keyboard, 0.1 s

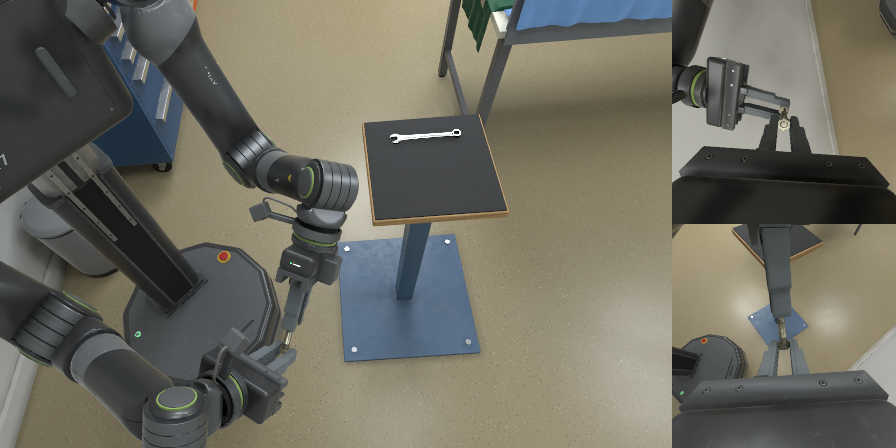R -118 667 174, 42 71 56, 86 -11 -50, 16. L -98 630 215, -30 69 -66, 25 72 65, 16. Camera 824, -5 86 51, 100 5 0

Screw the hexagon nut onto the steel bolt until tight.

R> x15 L> k1 e2 l1 z15
